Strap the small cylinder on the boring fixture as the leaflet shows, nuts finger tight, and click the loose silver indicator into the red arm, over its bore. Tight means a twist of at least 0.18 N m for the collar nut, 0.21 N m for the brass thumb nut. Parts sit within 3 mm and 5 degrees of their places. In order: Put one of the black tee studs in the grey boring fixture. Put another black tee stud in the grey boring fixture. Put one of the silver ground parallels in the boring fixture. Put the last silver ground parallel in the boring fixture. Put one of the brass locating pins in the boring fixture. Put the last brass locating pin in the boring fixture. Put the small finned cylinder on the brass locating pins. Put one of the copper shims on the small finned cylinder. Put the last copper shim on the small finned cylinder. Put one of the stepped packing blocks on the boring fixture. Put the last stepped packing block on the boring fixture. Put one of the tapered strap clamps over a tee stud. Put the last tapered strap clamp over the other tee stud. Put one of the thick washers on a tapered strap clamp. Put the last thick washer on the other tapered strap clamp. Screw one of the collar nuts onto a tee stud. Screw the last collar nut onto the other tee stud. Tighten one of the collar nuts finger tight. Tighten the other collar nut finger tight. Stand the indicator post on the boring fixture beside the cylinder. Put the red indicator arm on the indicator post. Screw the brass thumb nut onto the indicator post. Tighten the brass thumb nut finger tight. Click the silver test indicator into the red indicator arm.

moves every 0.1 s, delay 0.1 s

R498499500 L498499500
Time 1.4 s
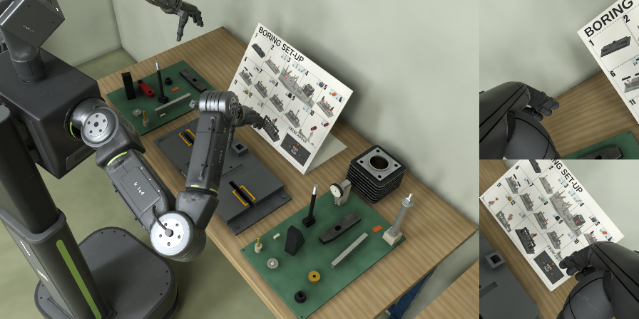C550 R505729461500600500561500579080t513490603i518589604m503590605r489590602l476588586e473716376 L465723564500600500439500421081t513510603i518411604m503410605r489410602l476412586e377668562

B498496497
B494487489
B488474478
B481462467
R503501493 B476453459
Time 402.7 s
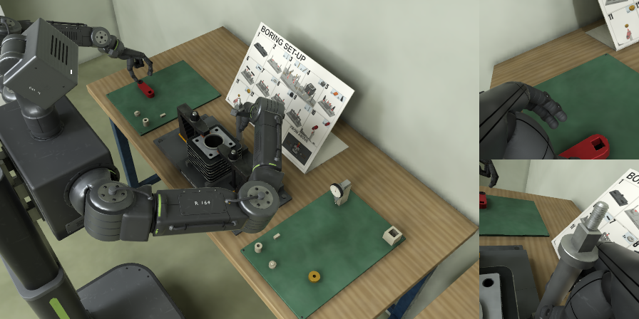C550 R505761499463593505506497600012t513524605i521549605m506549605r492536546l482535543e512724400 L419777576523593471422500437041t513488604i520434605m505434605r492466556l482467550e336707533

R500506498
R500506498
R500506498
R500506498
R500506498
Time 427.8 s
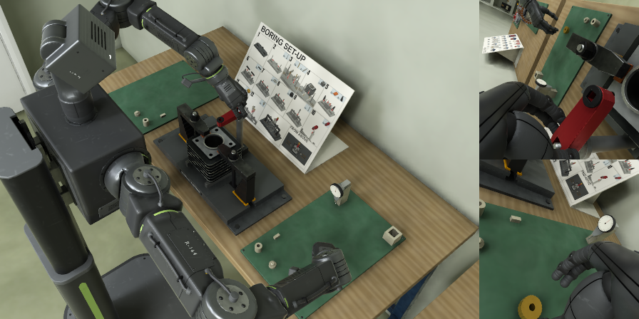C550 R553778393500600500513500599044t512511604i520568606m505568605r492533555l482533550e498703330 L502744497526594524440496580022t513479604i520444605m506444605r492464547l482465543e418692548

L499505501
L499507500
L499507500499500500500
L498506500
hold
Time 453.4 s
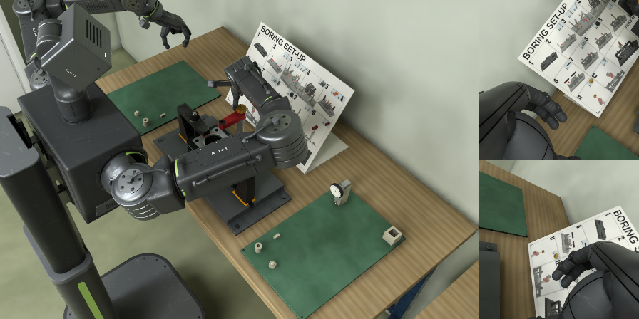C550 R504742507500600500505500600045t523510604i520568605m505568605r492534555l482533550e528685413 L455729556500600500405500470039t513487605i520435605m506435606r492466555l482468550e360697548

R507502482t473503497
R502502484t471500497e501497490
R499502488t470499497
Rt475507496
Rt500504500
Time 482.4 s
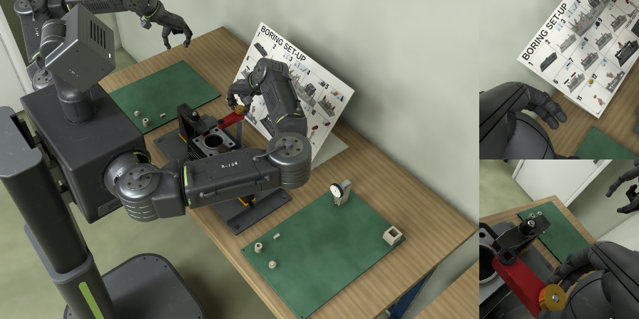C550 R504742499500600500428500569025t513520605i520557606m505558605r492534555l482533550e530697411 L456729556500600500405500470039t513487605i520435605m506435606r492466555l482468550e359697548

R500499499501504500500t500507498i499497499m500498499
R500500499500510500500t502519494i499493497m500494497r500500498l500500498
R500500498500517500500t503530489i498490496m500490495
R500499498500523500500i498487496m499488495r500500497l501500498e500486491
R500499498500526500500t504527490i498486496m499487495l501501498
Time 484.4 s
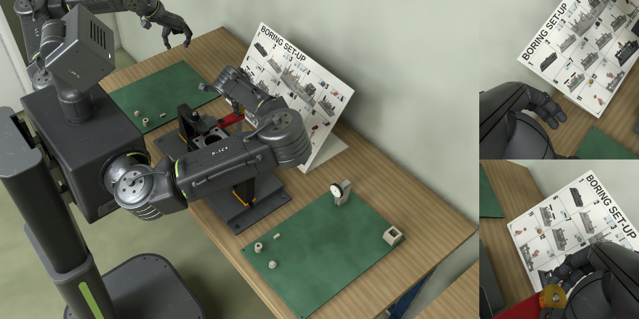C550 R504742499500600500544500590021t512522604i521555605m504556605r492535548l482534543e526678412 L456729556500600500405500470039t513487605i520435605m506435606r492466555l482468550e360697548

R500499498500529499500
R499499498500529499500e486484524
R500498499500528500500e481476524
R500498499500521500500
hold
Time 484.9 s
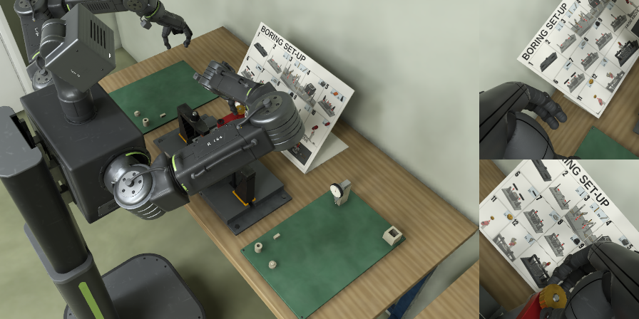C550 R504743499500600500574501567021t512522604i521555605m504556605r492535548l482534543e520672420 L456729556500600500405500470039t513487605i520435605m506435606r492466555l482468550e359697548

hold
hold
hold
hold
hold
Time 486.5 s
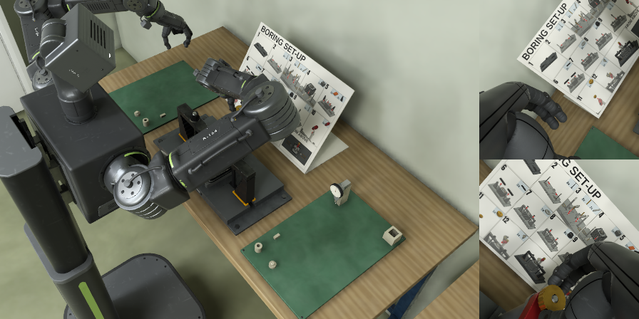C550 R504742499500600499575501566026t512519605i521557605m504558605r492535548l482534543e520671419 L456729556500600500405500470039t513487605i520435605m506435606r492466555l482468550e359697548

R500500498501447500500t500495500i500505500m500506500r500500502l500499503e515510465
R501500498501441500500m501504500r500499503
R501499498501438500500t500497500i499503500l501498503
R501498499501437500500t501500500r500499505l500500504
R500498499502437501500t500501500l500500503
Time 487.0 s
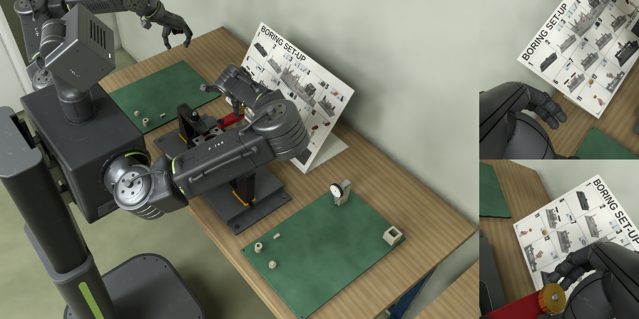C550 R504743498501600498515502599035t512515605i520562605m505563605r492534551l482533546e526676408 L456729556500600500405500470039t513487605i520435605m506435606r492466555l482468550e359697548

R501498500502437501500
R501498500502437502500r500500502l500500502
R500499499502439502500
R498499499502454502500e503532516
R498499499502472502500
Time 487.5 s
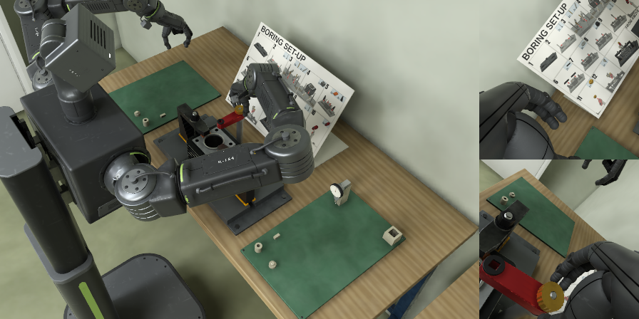C550 R505742499502600499438502579035t512515605i520563605m505563605r492533555l482533550e530693410 L456729556500600500405500470039t513487605i520435605m506435606r492466555l482468550e359697548

hold
hold
hold
hold
R499500498500502500500
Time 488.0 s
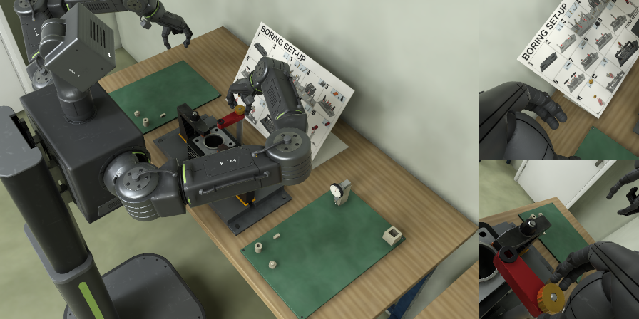C550 R504742499500600500426500567035t512516605i520563605m505563605r492533555l482533550e530694411 L456729556500600500405500470039t513487605i520435605m506435606r492466555l482468550e359697548

R499500498499503500500t500503500i500497500m500497500
Rt500505500i500495500m500495500
R499500498500503500500t500505500i500495500m500495500
Rt500505500i500495500m500495500
R499500498500503500500t500499500i500495500m500495500
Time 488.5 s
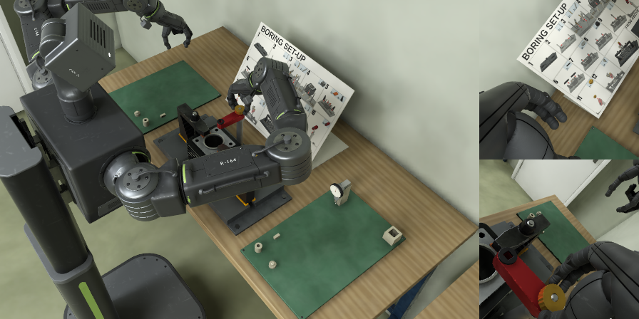C550 R504742499500600500428500570026t512519605i520558605m505558605r492533555l482533550e530694411 L456729556500600500405500470039t513487605i520435605m506435606r492466555l482468550e359697548

Rt500499500i500499500m500497500
R500499499500504500500t501513497i499494499m500495498r500500499l501500499
R500499499500509500500t503528491i499490497m500491496r500500498l501500498
R500499499500517500500t505536485i498484494m499486493r500500497
R500499498500523500500t505533486m499485493l501500498e499484490
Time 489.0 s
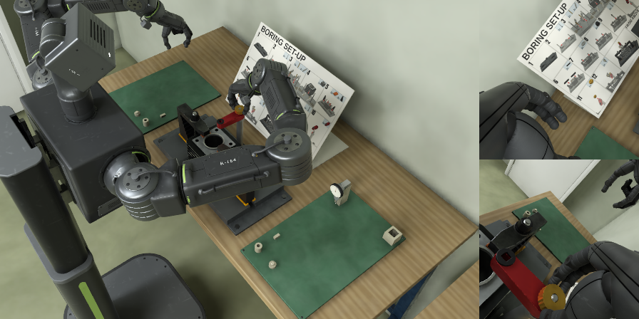C550 R504742499500600499435501576021t511522604i520556606m505556605r492533553l482533549e530692410 L456729556500600500405500470039t513487605i520435605m506435606r492466555l482468550e359697548

R500499498501527500500t506533486i497482494m499483493r500500498l500500498
R499499498501528500500r500500498l500500498
R499499499501529500500i497482494r500500498l500500498
R500499498500529500500t507533485r500500498l500500498e493472497
R500499499500529500500
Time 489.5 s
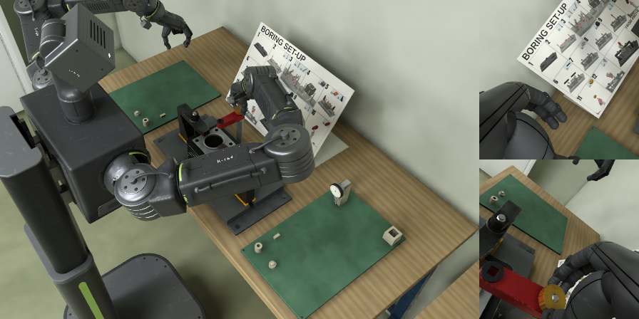C550 R504742499500600500466500594021t510522604i520555605m505556605r492533550l482533546e529684406 L456729556500600500405500470039t513487605i520435605m506435606r492466555l482468550e359697548

R500499498500529500500r500500498l500501498
R500499499500529500500
R500499498500529500500
R500499499500529500500t511533486m499483492r499501499l500501499
R500499498501530500500e491483509
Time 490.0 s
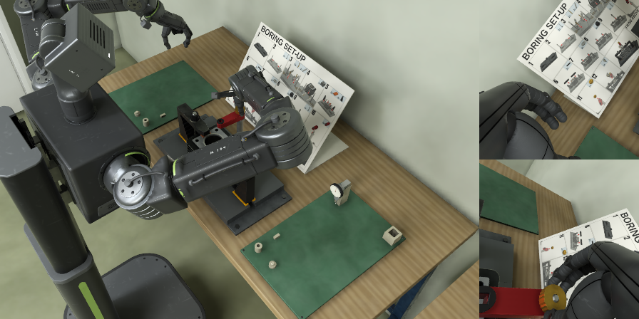C550 R504742499500600499503501600020t507522604i520555605m505556606r492533548l482534544e525674407 L456729556500600500405500470039t513487605i520435605m506435606r492466555l482468550e359697548

R500499499501529500500
R500499498501524500500t513533485r500501499
R500499499500519500500
R499499499500514500500
R499499499500512500500t515533485i496482493m501485493r500501500
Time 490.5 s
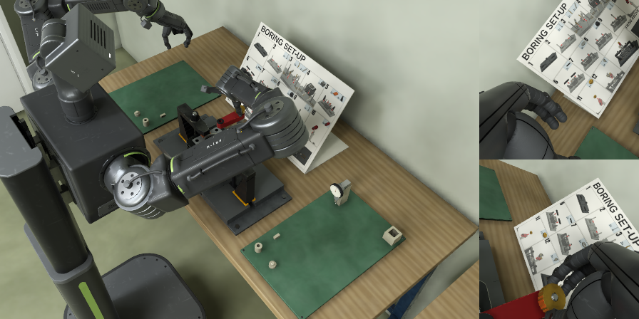C550 R504742499500600500533500595019t506523604i521555606m503554605r492535547l482535543e523671411 L456729556500600500405500470039t513487605i520435605m506435606r492466555l482468550e360697548

R499499499500511500500
R499499498500510500500
R499499499500498500500
Rt517533484i497481492r500501499
hold
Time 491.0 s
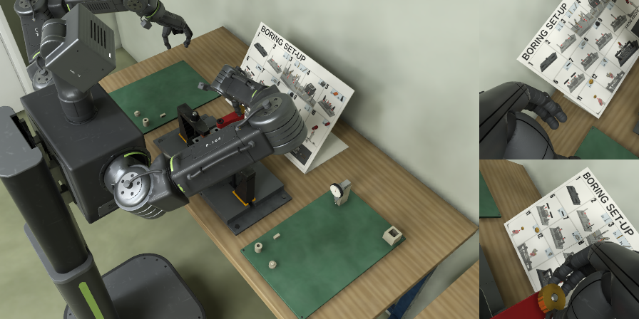C550 R504742499500600500537500593019t507523604i520556606m503554605r492536547l482535543e523671411 L456729556500600500405500470039t513487605i520435605m506435606r492466555l482468550e359697548

hold
Rt517533484i497480492m501486493
R499499499500502500500
R499499499500504500500
R499499499500506500500
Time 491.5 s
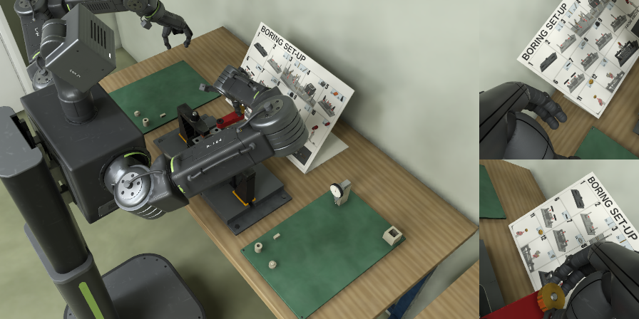C550 R504742499499600500537500593020t508523604i520556605m504554605r492536547l482535543e523671411 L456729556500600500405500470039t513487605i520435605m506435606r492466555l482468550e359697548

R499499499500507500500
R499499499500507500500t518534484i497479492
Rt515533484m500490496
Rm500494497
Ri499478491m500497499
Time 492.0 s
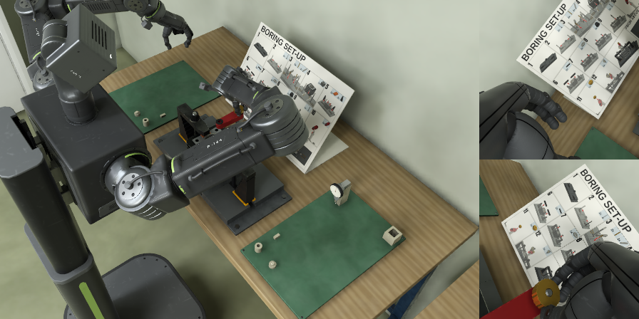C550 R505742498499600500542500591015t513524604i518557605m504547602r492536547l482535543e523671412 L456729555500600500405500470039t513487605i520435605m506435606r492466555l482468550e359697548

hold
hold
R498499500500500500500t511532485i496477491m501499500
hold
hold
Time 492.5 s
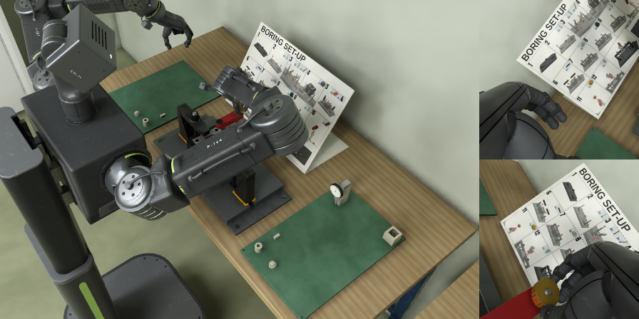C550 R505742498500600500543500590014t513525604i520557606m505546602r492536547l482535543e523671411 L456729555500600500405500470039t513487605i520435605m506435606r492466555l482468550e359697548

hold
R496499502500498500500t509524490i498481494
R494499502500497500500t503509498i499493499
R494499503500495500500t500499500i500501500m500501500
R494499503501494500500t500499500m500502500
R494499502501494500500t500499499i500502499m500503500
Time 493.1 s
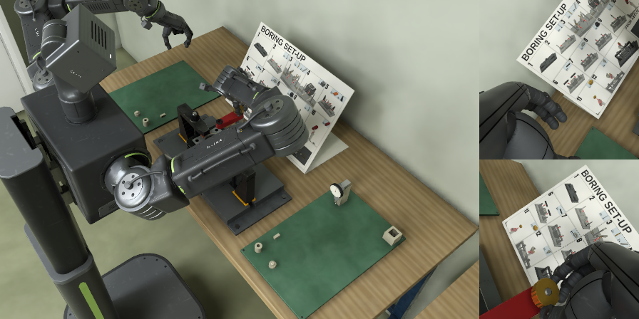C550 R505742498500600500540500592017t513522604i520559606m505546602r492536547l482535543e523671411 L456729555500600500405500470039t513487605i520435605m506435606r492466555l482468550e359697548

R494498502501491500500t501499500i500502500m500504501
R494498501500480500500t501495500i500505500m501510502r500499501l500500501
R494499501500466500500t501492500i500506500m501517503l500499503
R494499501500455500500t500494500i500503499m502520503r500498505
R495499502501452500500t499497500i500500499m502519503r500499504l501499505
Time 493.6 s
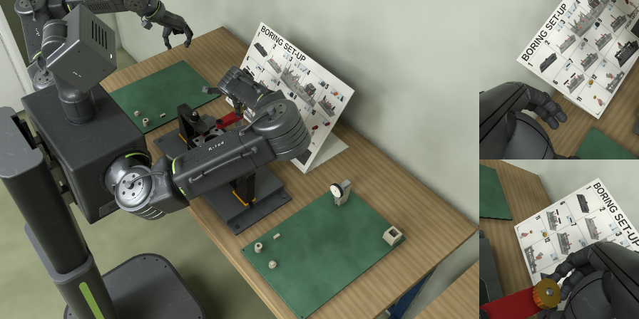C550 R504742498500600499517501599032t513516604i520564606m505557604r492535548l482534545e525674408 L456729555500600500405500470039t513487605i520435605m506435606r492466555l482468550e359697548

R499498501501463500500t499500500i500499500m501506501
Rm500498500r500500502l500499503
R502499499501490501500m499495500
Ri500499500m499496500r500500502l500500501
hold
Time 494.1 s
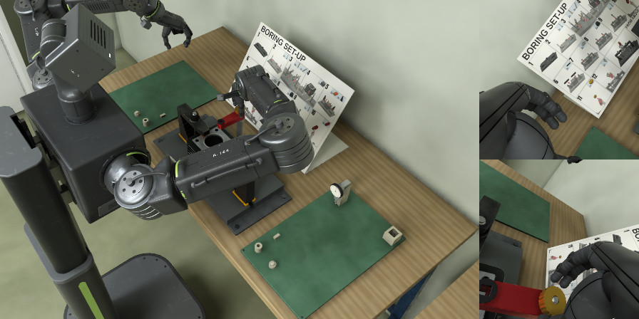C550 R504742499500600500479500598036t513515604i520564605m505565605r492534553l482533549e527679406 L456729556500600500405500470039t513487605i520435605m506435606r492466555l482468550e359697548

Rr500500502
hold
R500500498
R500500498500501500500r500500501
R501501497500502500500t500502500i500497500m500498500
R501500498500503499500t500504500i500495500m500495500
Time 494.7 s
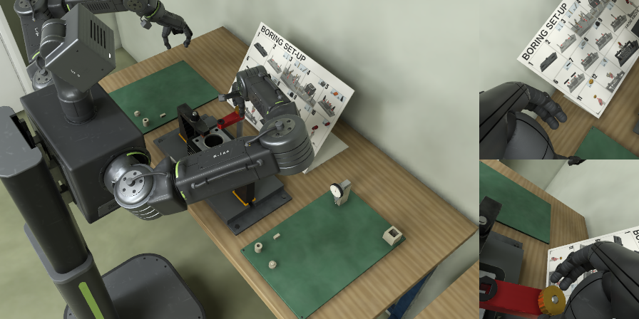C550 R504742499500600500479500598035t513515604i520563605m505563605r492534555l482533550e527679406 L456729556500600500405500470039t513487605i520435605m506435606r492466555l482468550e359697548

R500500498
R500499499501503500500t500504500i500495500m500495500
Rt500503500i500495500m500495500
R500499498500503500500t500503500i500495500m500495500e498495501
R499500498500503500500t500498500i500501500m500495500
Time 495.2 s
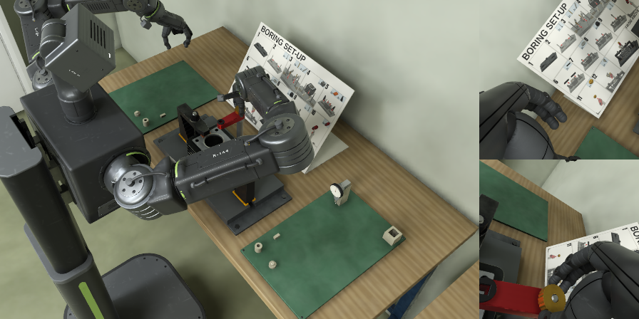C550 R504742499500600500482500598025t513519604i520557606m505557605r492534555l482533550e527679406 L456729556500600500405500470039t513487605i520435605m506435606r492466555l482468550e359697548

R499500498500506500500t501512497i499494498m500495498r500500499
R499500498500509500500t502525492i498488496m500490495r500500497l500500498
R500499498500512500500t503528491i498487496m500490495l501500498
R500499499500515500500t503524492
R500499499500516500500i498487496m499489495r500500498l501500498
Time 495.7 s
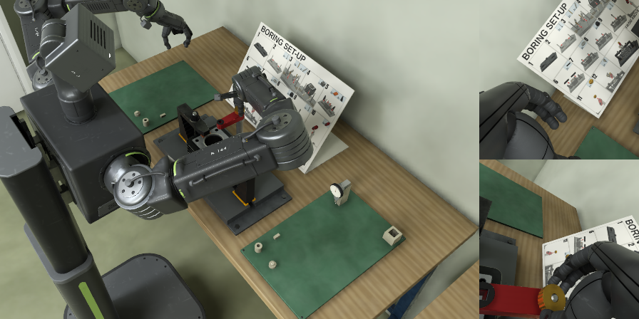C550 R504742499500600500492500600022t511521604i520556605m505555605r492534553l482533548e526675407 L456729556500600500405500470039t513487605i520435605m506435606r492466555l482468550e359697548

R499499499500516500500r500500498
R500499498500516499500t506523492r500500498l500500498
R500499498501517499500t507526490i498485495m500486494r500500498l500500498e495490505
R500499498501517500500t509529488i498484494m500485493r500500498
R500499498501516500500t510532486i497483494m499483492r500500498l500500498
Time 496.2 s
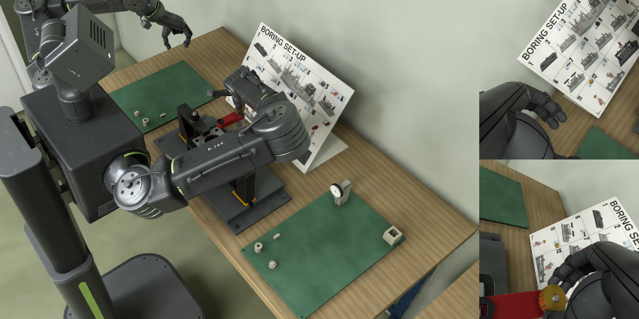C550 R504743499500600500513500599021t508522604i521555605m506556605r492534550l482533545e524672409 L456729556500600500405500470039t513487605i520435605m506435606r492466555l482468550e359697548

R500499498500513500500
R500499498500510500500t512532486r499501499l500501499
R500499498500508500500t514532486r499501499l500501499
R499499498500499500500
Ri496482493m501485493r500501499l500501499
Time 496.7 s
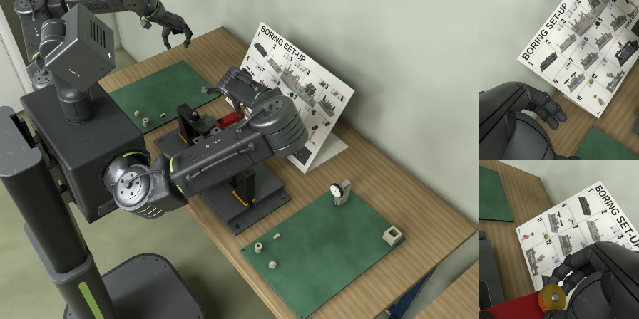C550 R504743499500600501528499596019t507523603i521555605m503554604r491535548l482534544e523671410 L456729556500600500405500470039t513487605i520435605m506435606r492466555l482468550e360697548

hold
hold
Rt514532485i497481492r500501499
Rt511525491i497485495m501489495r500501500
R499500499500500500500t504509498i499495499m500496499r499500500
Rt499499500i499501500m500501500r500499500
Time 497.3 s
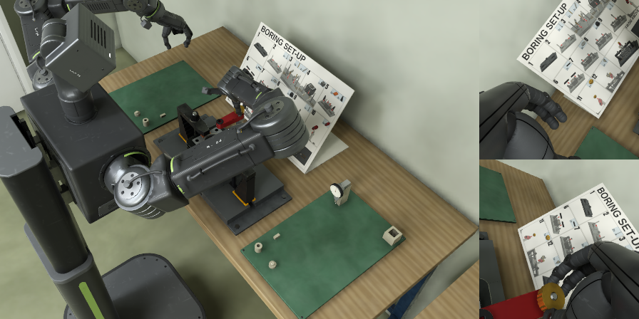C550 R504742499500600500524500597020t509522604i521556605m504554605r492536547l482535543e523671409 L456729556500600500405500470039t513487605i520435605m506435606r492466555l482468550e359697548

R499500499500499500500t499499500i499501500m499501500
Rt500498500i499502500m500502500
Rt501498500i499502500m500502500
Rt502495500i500505500m500506500r500500501l500500501
R500499498t504491500i500508500m501511500r500499505
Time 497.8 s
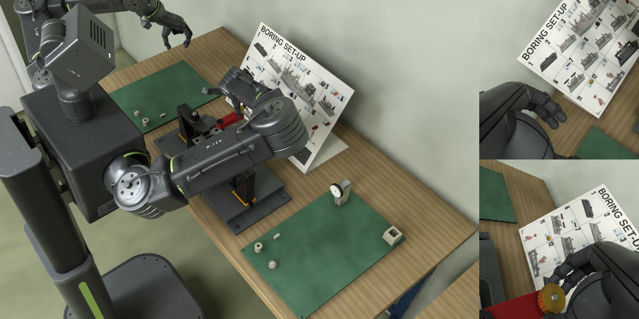C550 R504743499500600500523500597028t508518604i520559606m503558605r492535547l482535543e523671410 L456729556500600500405500470039t513487605i520435605m506435606r492466555l482468550e359697548

Rt504494500m501509500r500500504l500499503
Rt503497501m502504501r500499503l501497504
R500498498r500500502l501498505
R500493499500501500500m501499500l500500503
R500486499r500500502l500500502
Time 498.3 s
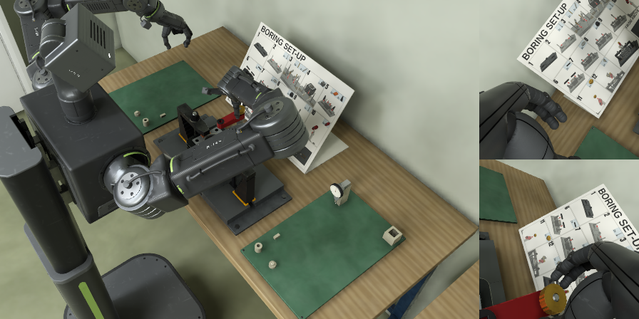C550 R504742499500600500523500597041t512512605i520566606m505566606r492534552l482533548e523671409 L456729556500600500405500470039t513487605i520435605m506435606r492466555l482468550e359697548

R502475497
R507469494500498499500t501504500i499496500m500497500r500500503l500500502
R522476485500492498500t501505500i499497500m500498500l500500501e502496474
R538490475500486496500t501516497i499492498m500493498r499500500l500500499e508508464
R552504468500482495500t500501500i500498500m500499500r500500501l501500500
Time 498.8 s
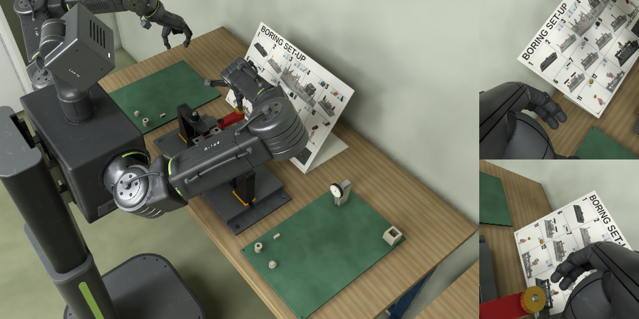C550 R509734496502600500518500598031t513519604i520562605m505562605r492534555l482533550e523669402 L456729556500600500405500470039t513487605i520435605m506435606r492466555l482468550e359697548

R558512463500480494500t501511498i500493499m500494499r500500499l501500499
R560516462500479494500t500495501i500501501m500501501r500500501l500500501
R560518462500478494500i500501500
R561518462500478493500l500500501
R561519461500478493500e506536471
